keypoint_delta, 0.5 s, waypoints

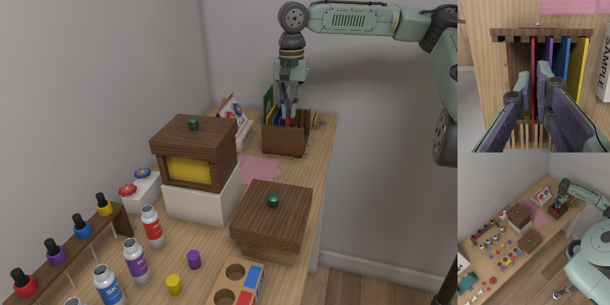R 139 380 800, -2 100 -6, -93 0 36, 7. Base. Camera 497, -5 53 85, 100 9 0

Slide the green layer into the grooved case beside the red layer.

R494456527508499496492499503 B500500500
